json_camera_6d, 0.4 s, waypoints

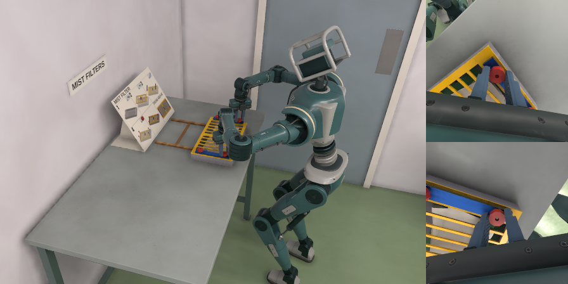R 142 -124 2122, -2 81 58, 96 -15 24, 26. L 55 51 1863, -2 83 56, -91 22 -36, 25. Base. Camera 1171, 2 -82 -57
{"right": {"position": [0.142, -0.124, 2.122], "rotation": [-0.286, -0.562, 0.777, 0.958, -0.150, 0.244], "gripper": 0.026}, "left": {"position": [0.055, 0.051, 1.863], "rotation": [0.420, 0.514, -0.748, -0.907, 0.222, -0.357], "gripper": 0.025}, "base": [0.000, 0.000, 0.000]}

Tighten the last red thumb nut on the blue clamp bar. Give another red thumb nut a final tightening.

{"right": {"position": [0.142, -0.124, 2.122], "rotation": [-0.287, -0.559, 0.778, 0.958, -0.151, 0.245], "gripper": 0.016}, "left": {"position": [0.055, 0.050, 1.863], "rotation": [0.969, 0.151, -0.196, -0.247, 0.541, -0.804], "gripper": 0.040}, "base": [0.000, 0.000, 0.000]}
